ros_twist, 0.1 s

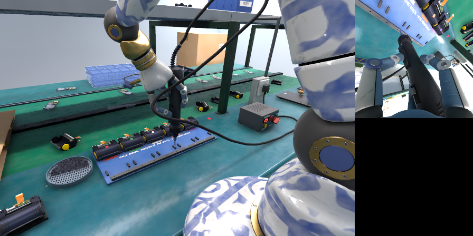R 453 -46 182, -10 -53 -84, 19 -84 51, 37, tips 0 -32 146, 20 11 148, -22 9 149. Base. Camera 41 283 399, 69 -57 -44, -63 -78 3

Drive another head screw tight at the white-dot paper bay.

twist: {linear: {x: 0.182, y: -0.022, z: 0.069}, angular: {x: 0.00, y: 0.00, z: 0.00}}
gripper: {position: 0.022}
thumb: {thumb_x: 0.000, thumb_y: 0.000, thumb_z: 0.000}
index: {index_x: 0.000, index_y: 0.000, index_z: 0.000}
middle: {middle_x: 0.000, middle_y: 0.000, middle_z: 0.000}
cmd_vel: {linear: {x: 0.000, y: 0.000}, angular: {z: 0.00}}
